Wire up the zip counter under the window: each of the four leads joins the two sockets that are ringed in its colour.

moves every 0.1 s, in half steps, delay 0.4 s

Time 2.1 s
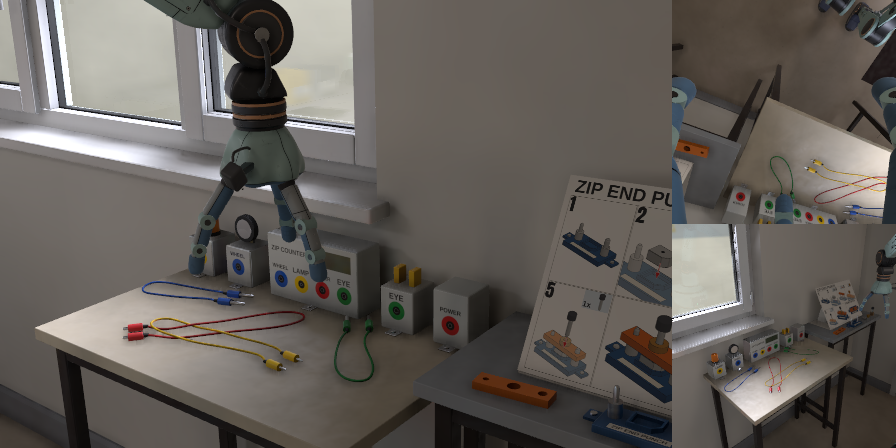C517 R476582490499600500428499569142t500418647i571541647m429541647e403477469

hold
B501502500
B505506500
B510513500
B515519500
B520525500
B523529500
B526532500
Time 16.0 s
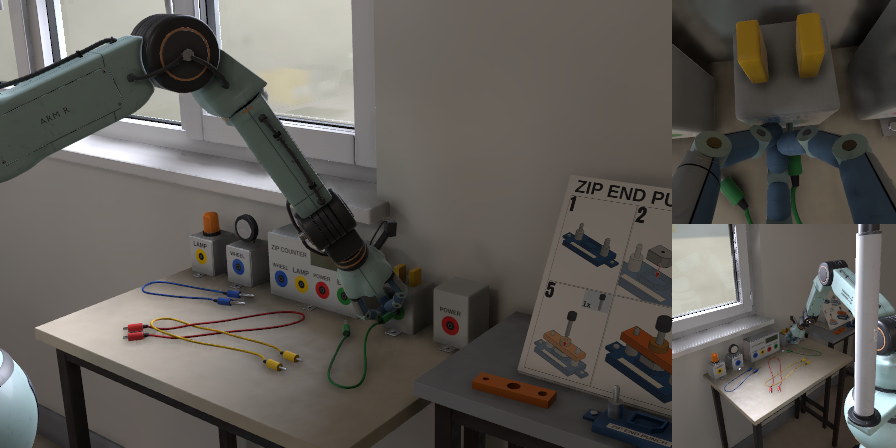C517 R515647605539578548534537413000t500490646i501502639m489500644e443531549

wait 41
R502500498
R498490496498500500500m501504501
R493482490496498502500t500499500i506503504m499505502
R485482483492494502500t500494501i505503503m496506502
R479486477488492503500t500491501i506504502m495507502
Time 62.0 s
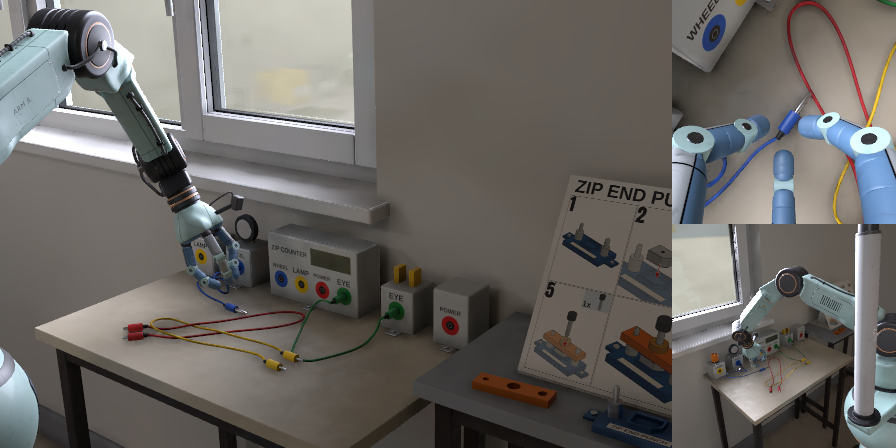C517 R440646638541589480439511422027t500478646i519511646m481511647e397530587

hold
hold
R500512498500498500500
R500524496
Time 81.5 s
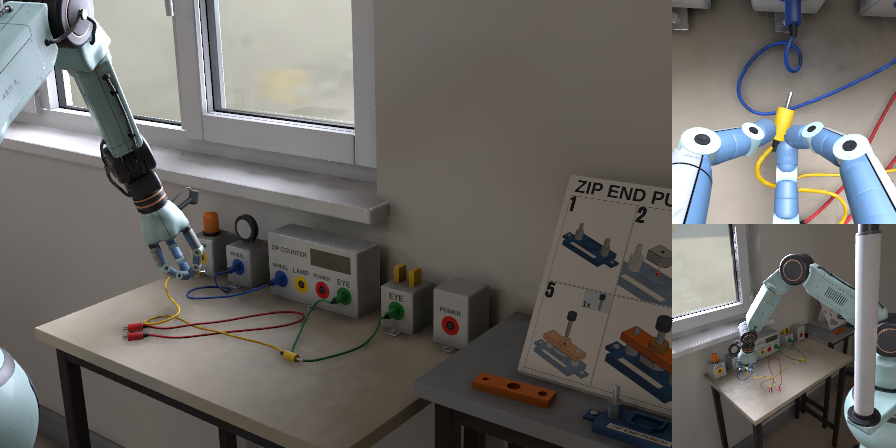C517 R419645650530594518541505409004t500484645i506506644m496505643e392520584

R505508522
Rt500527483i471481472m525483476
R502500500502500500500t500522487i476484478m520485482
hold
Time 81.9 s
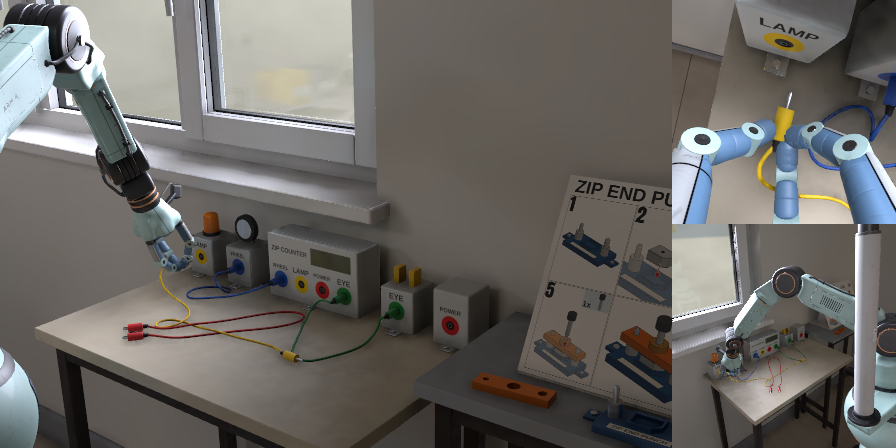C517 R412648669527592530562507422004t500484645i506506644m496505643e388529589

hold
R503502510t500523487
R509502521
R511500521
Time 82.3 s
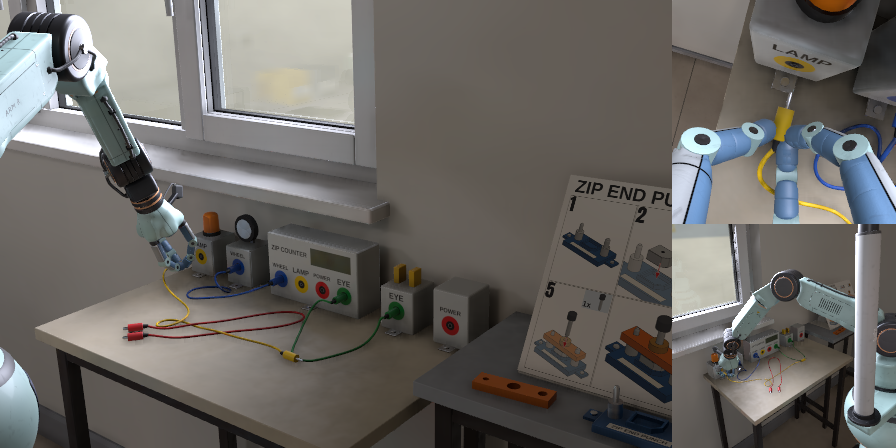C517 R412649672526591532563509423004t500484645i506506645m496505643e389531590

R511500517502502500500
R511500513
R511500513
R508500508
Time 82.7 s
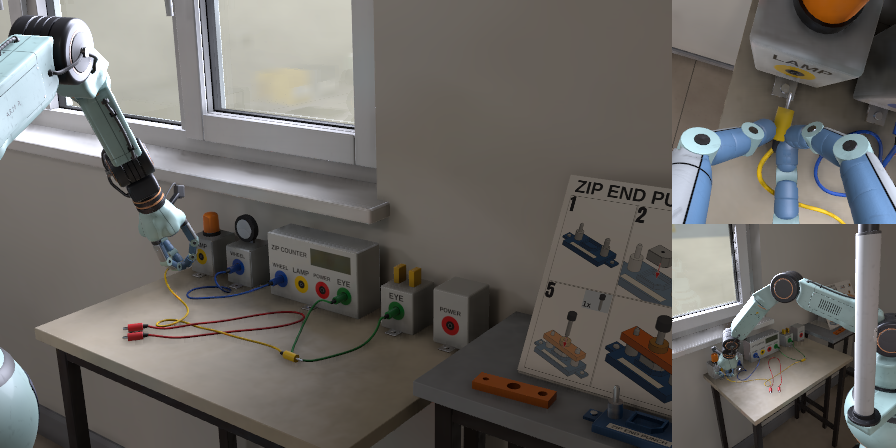C517 R413649674526591532563509423005t500484645i506506645m496505643e389533591

hold
Rt500526484i473482474m524483478
Rt500529481i470480469m527482473
Rt500531479i467479465m529480469
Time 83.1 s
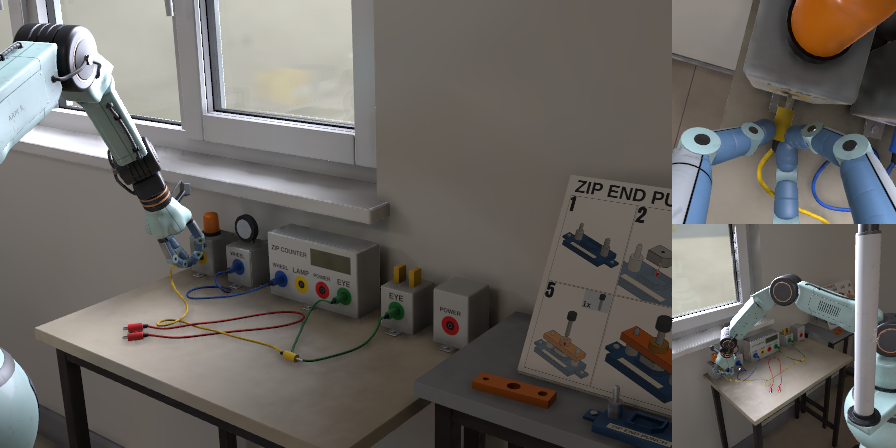C517 R416649678526591532563509423005t500484645i506505645m496505643e390536592

R504500504
R508500508
R509500511
R511502513
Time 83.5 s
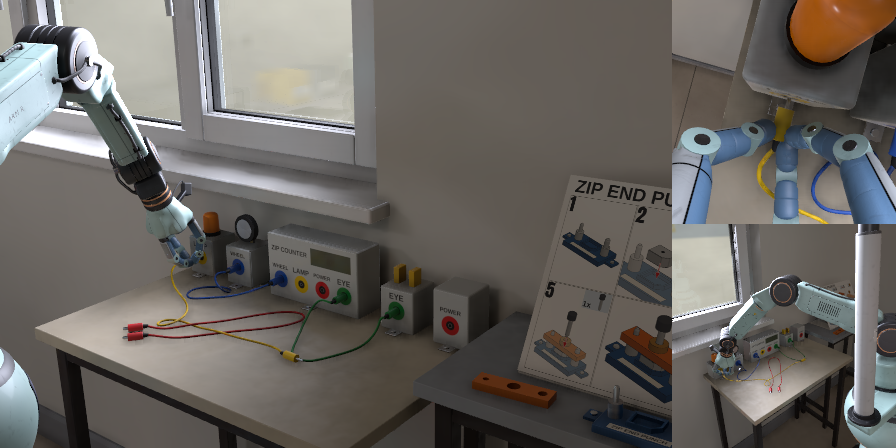C517 R416649678526591532563509423004t500484645i506506644m496505643e390536592

R513502515
R515502517
hold
hold
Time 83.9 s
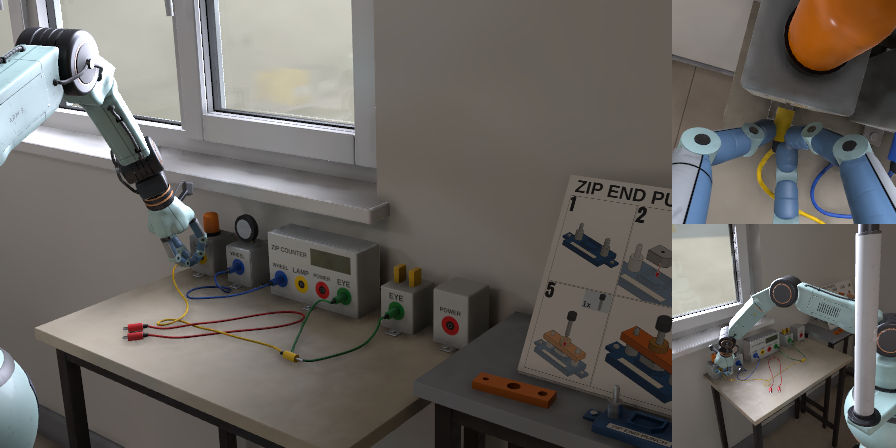C517 R417649679526591532563509423004t500485645i505506644m495506643e390538592

R508502508i469478466m530480469
R504502504t500522487i477483478m522484481
R502502502t500507497i496495495m503495496
R500502500t500495502i512504502m488504503
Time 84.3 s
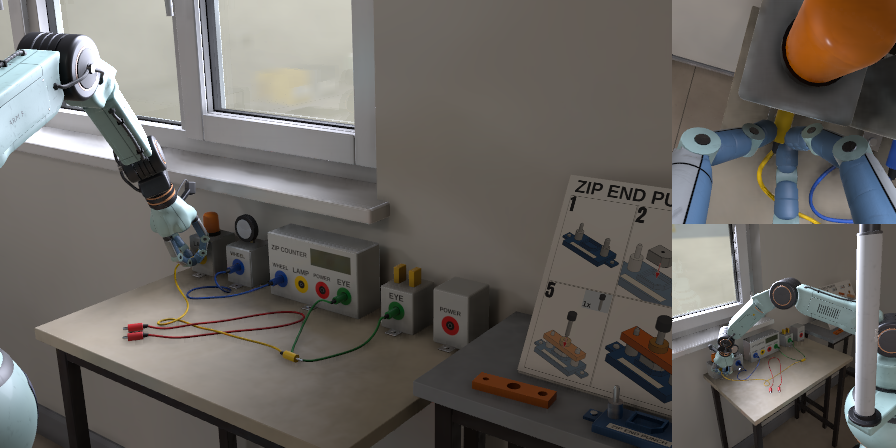C517 R417649680526591532563509423004t500485644i505506644m495506643e390539593

R500502500t500493502i515505502m486505504
R500502498t500493502i516505503m486504504
R498500498t500495501i509504502m490503503
R498496498t500499500i508503502m497501501
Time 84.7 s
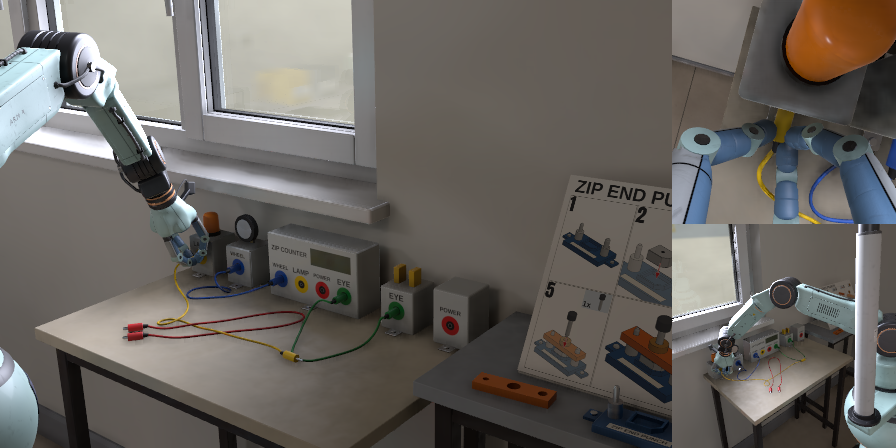C517 R417649680526591532563509423005t500485645i506506644m495506643e390539592

R496490494i507502502
R493484488498500500500i507501502
R493482474496504502500
R499480456494508504500i499499500
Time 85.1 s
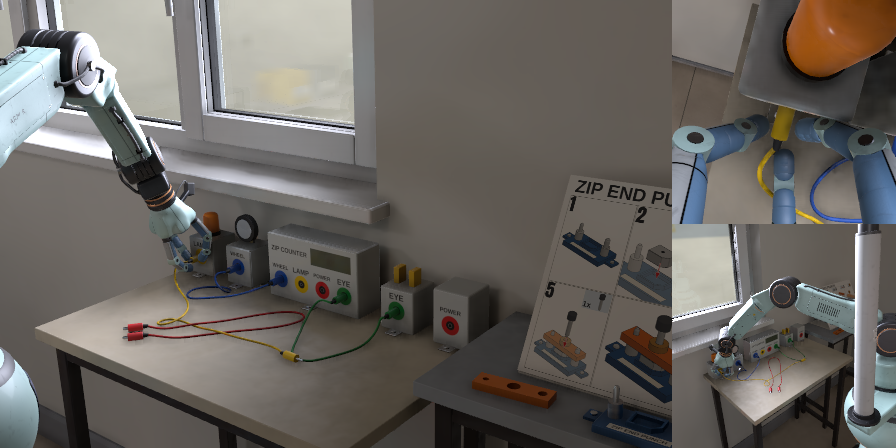C517 R417649679526591532563509423026t500477647i516511646m481510646e390538592

R514480437490518505500i496499499
R529482419488530507500
R541486406488538507500
R552488399486542507500
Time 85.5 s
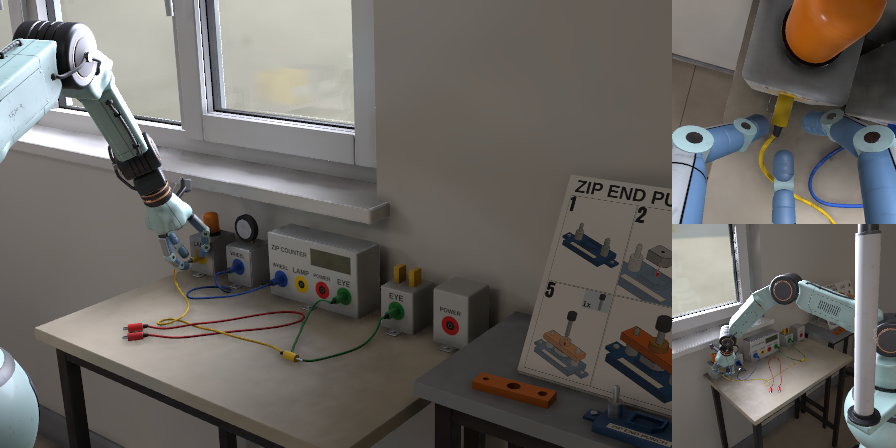C517 R416647676526591531562509422031t500477647i523512648m481511647e390534591

R558492397486544507500
R560496397486544507500
R562498399486546505500
R564500399488548503500
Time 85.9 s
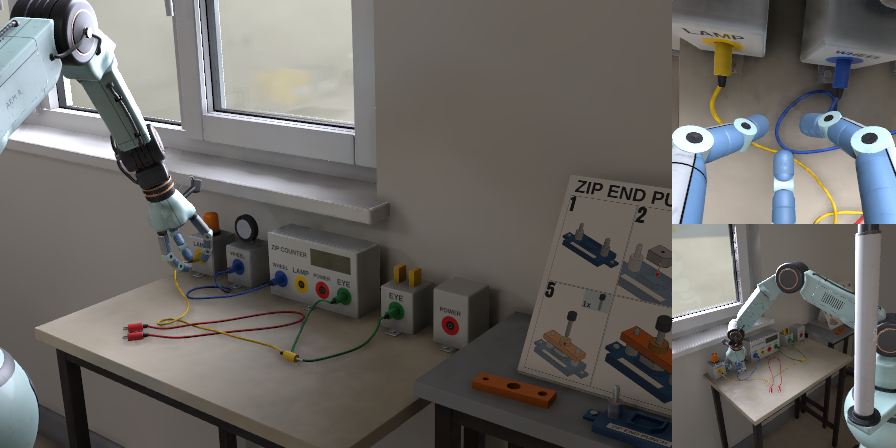C517 R422643660527594519545505411029t500478647i520511647m481511647e393524586

R566502400488548503500
R566502402488548503500
R566504404488550501500
R566508404490552499500
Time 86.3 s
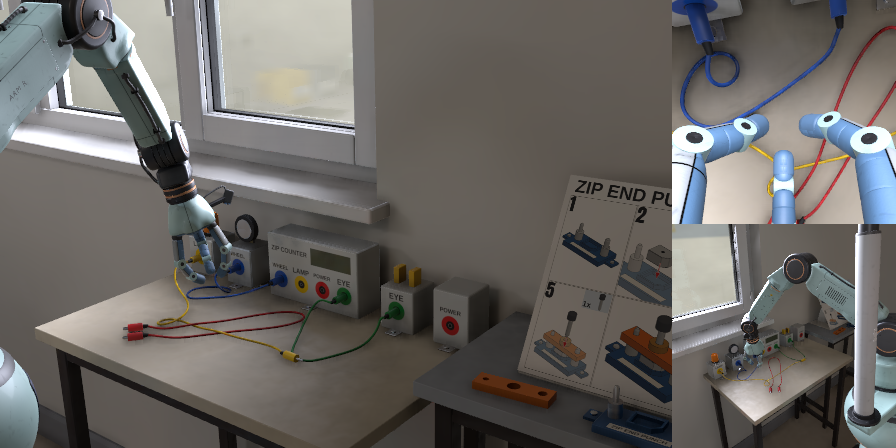C517 R435642637525597501513497401029t500478647i520511647m481511647e401518580

R568510404490552499500
R567512406490552499500
R561514413490550499500
R552516427492544500500
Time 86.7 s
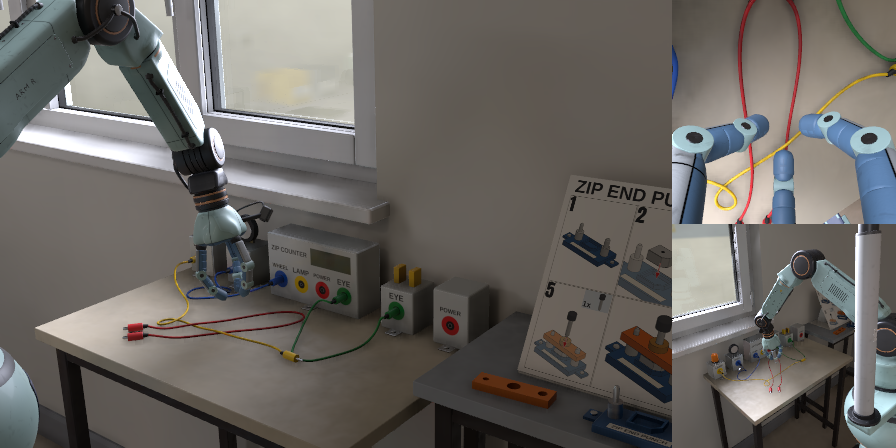C517 R449643615520597485476489403029t500478647i520511647m481511647e410517574

R539520446494532500500
R524520467496520500500
R511512485496510498500
R504504496498504498500
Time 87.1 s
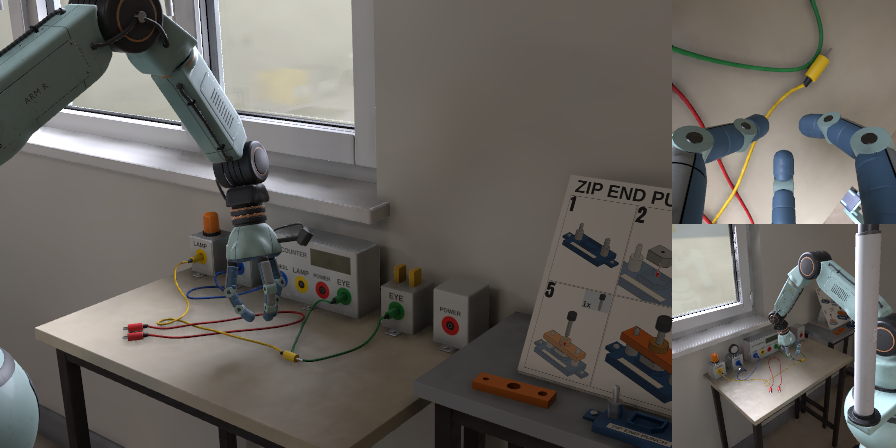C517 R463645595511595472441483421029t500478647i520511647m481511647e421520568

R500500502
hold
hold
hold
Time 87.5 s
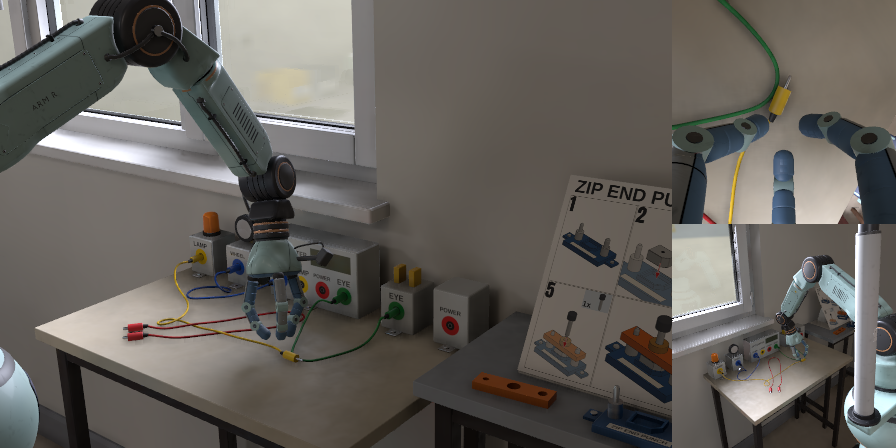C517 R470649586506594467428481433029t500478647i520511647m481511647e427524565

R496518506500498502500
R491534510500496502500
R492538508
R498530502
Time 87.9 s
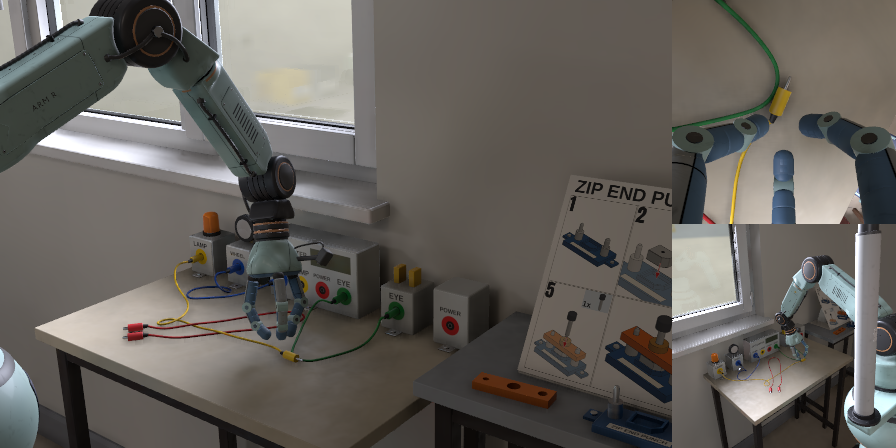C517 R470649586506594467428481433029t500478647i520511647m481511647e427524565

R509518490
R521506481
R528504474
R528504474500500498500
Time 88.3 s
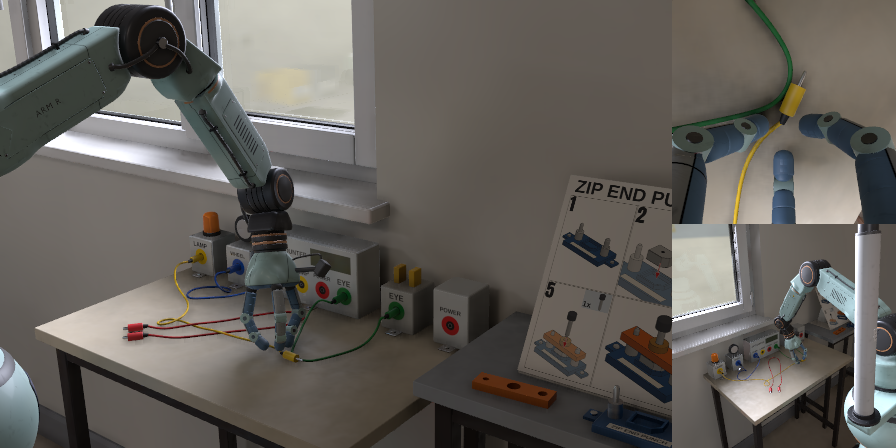C517 R468655588506594467429480432029t500478647i520511647m481511647e428528567

R513502483501500482500t500497502
R498500492502500464500
R490498499505500456500t500497502
R488500501506500460500t500499500
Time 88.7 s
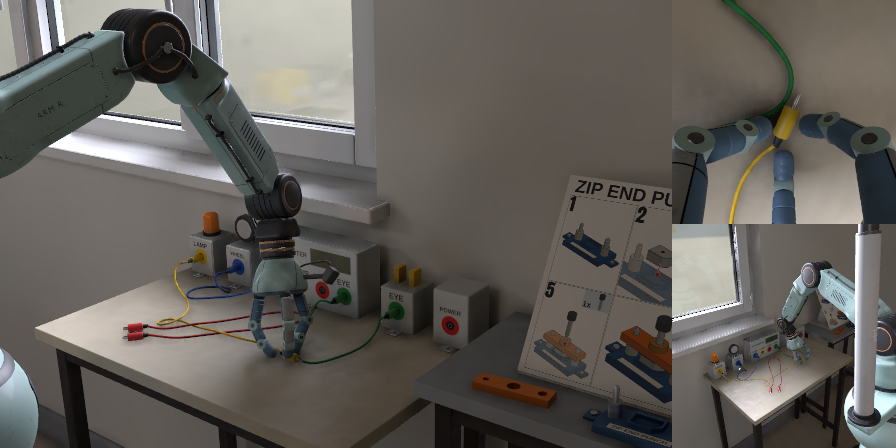C517 R473656584506594467429481432027t500480645i520511647m481511647e430530566

R492506502503498474500t500501499
R498514502m497501501
R500520500500500498500m495501502
R502524498t500505500i495497500m498499503
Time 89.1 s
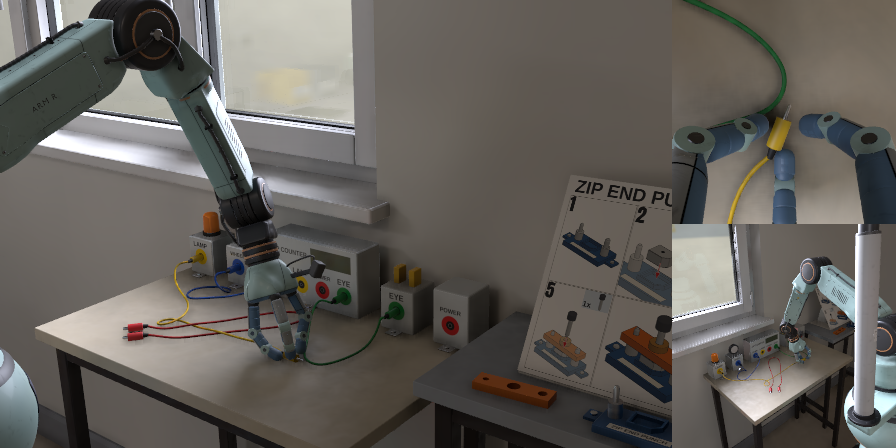C517 R473656582528591470427501432028t500477648i520511647m483511646e426525567

R502522498m496499504
R502520496t500499500i495497500m495500505
Ri495497500m496499504
R500518494t500498500i495497500m496499504
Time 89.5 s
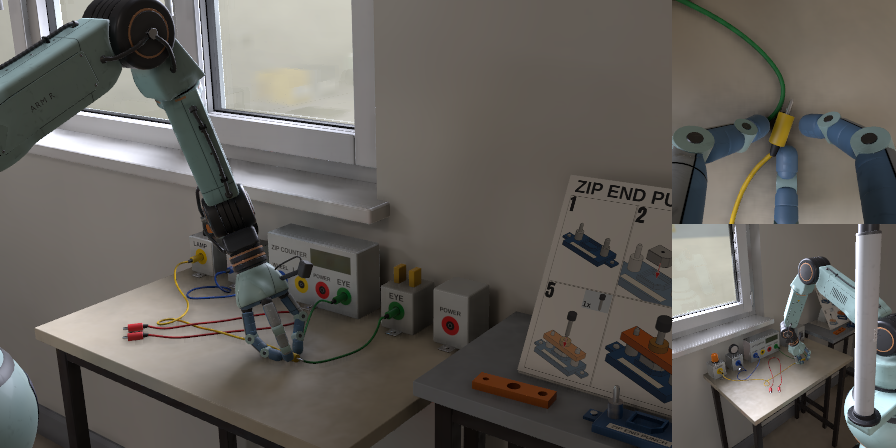C517 R472658583535589472427507432022t500478646i519511647m490509642e424525569

Rt500498501i495497500m496499504
R500518496t500498501i495497499m496499504
Ri495497499m492502503
R502516496t500497501i495497499
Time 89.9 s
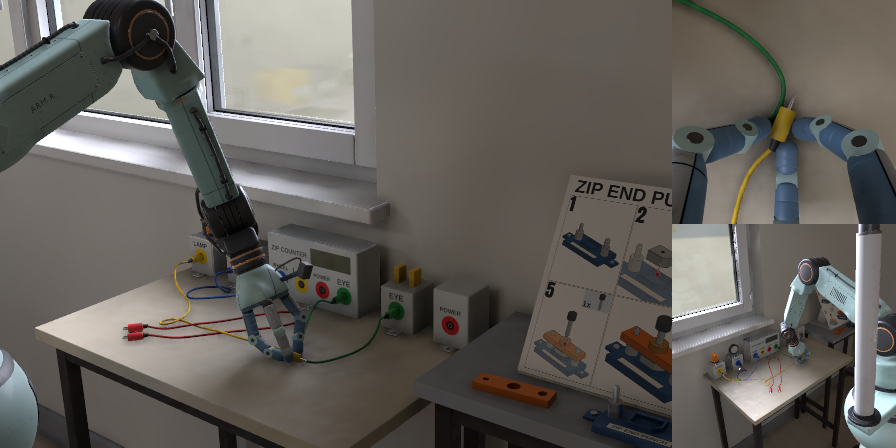C517 R472658583536589472427508432014t500479645i514508647m494506642e424526569

R502514496i499499499m494502503
R500510496t500510497i484491489m509493495
R500498496t500522489i470483474m522485482
R498484496t500531481i462478460m531480468
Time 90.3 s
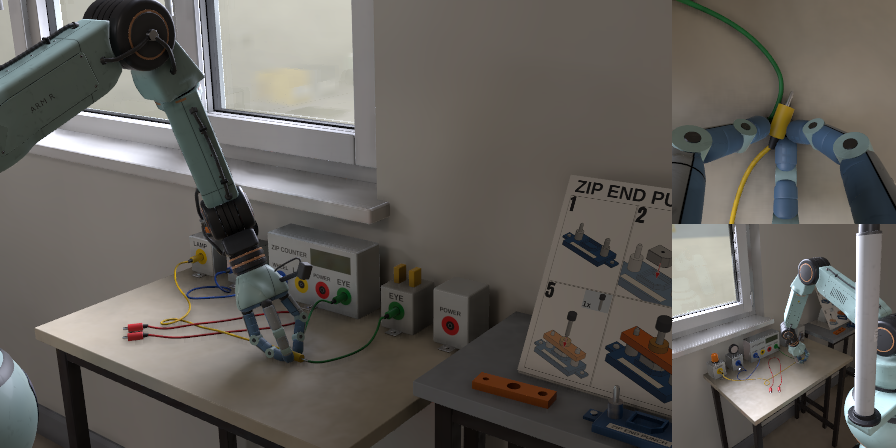C517 R472658583536589472427509432010t500479645i509505647m496505643e424526569

R498472494t500530481i464480462
R496468494t500525486i468482470m526485476
R498478496t500520490i473485477m522487482
hold
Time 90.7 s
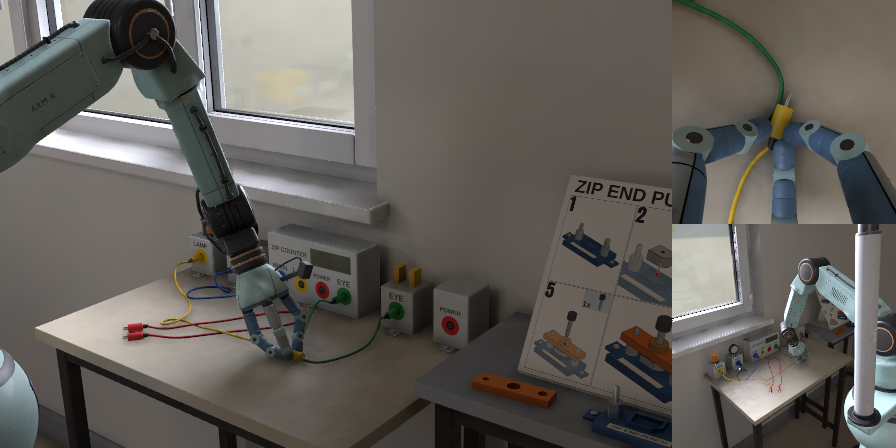C517 R472657583536589472427508432005t500481645i506503645m496503642e424525569

hold
hold
R495480510500488504500t500520489
R493462522502472508500
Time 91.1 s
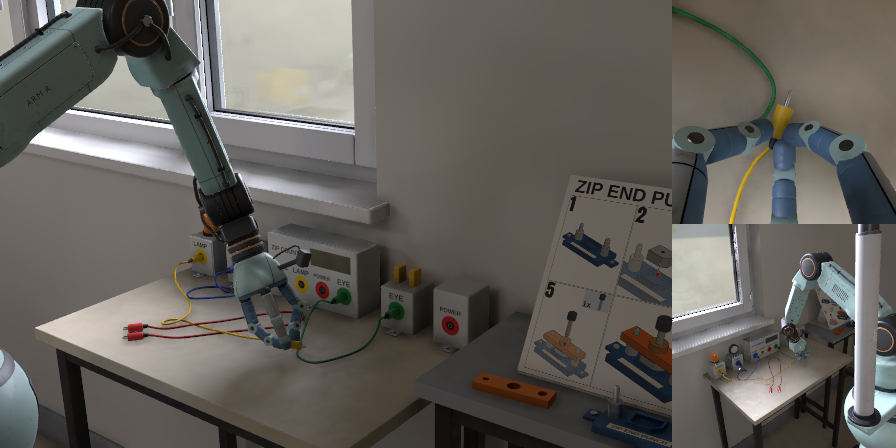C517 R472652582535589472427507432004t500482644i506503645m496503642e423521567

R488462541501448512500
R483472559499428516500t500522488i471484474m524486480
R481482581497412516500
R481492593497402512500t500525485i468482469m527484475
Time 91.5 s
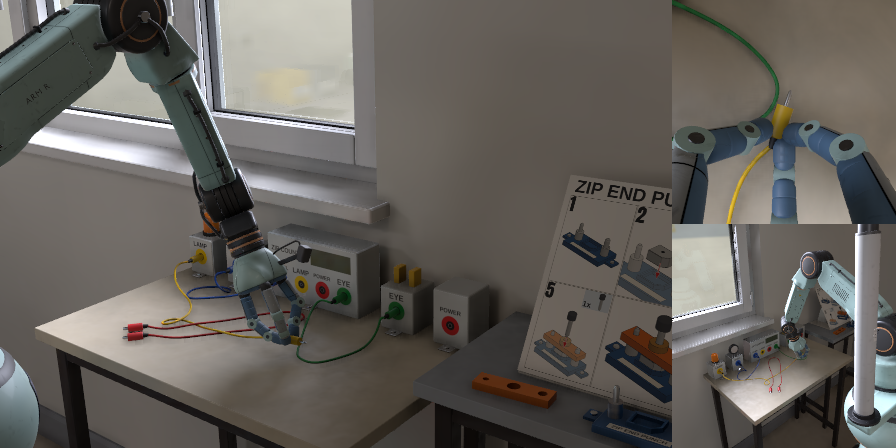C517 R471649584535590474432506427004t500481645i506503645m496502642e422519566

R482502601498396508500t500528482i465480464m530483470
R486510603498398502500t500529481i464480462m531482468
R494518598498408498500
R503522588500422494500
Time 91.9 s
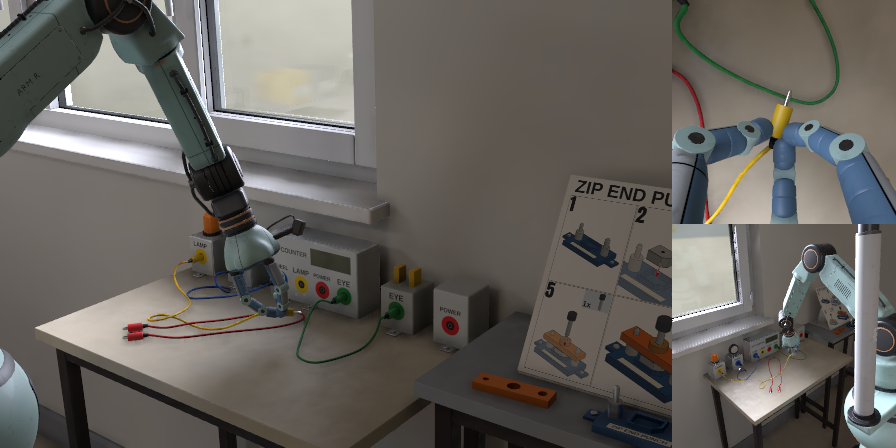C517 R467644599535593493482500402004t500482645i506503645m497502643e418512565

R510524567502446492500
R513520545504472494500
R511510523502488498500t500527483i465481465m529483471
R506502506t500524486i468482470m526484476
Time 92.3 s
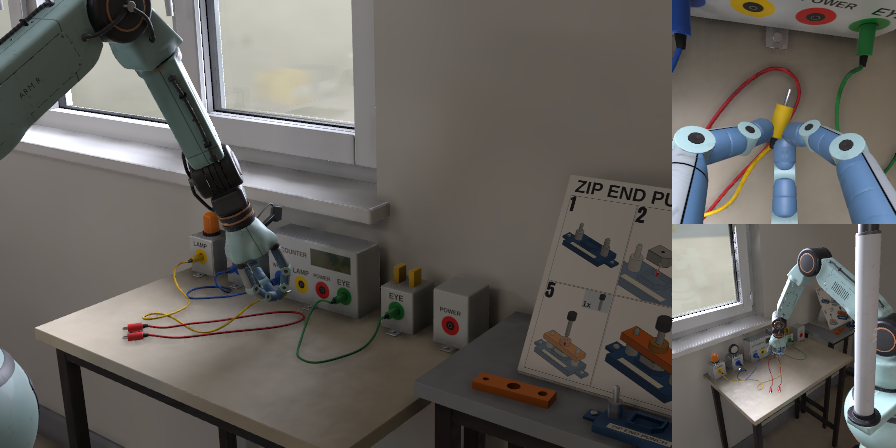C517 R465646621532593516551497414003t500482644i506503645m497503642e416516568

R502502500502500500500t500520489i472484476m522487481
hold
hold
R508498508500502500500
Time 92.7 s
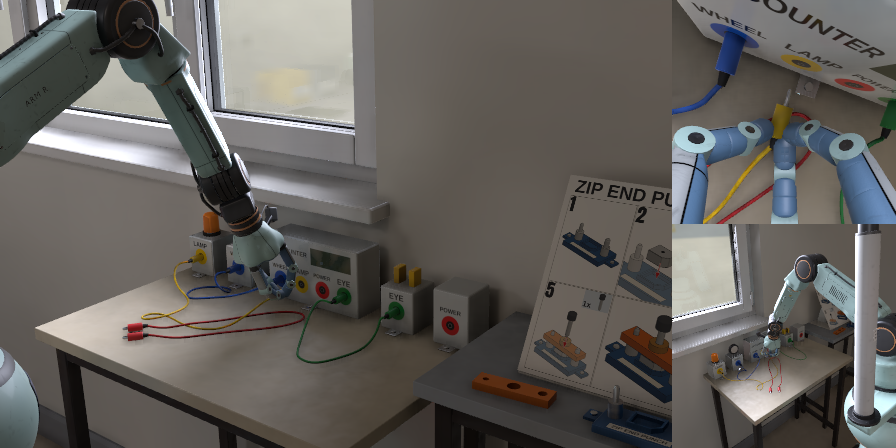C517 R467649629532592523567496425003t500482644i506503645m497503642e418522571

R513498517498504502500
R513500517
R511500515500502502500
R509500513
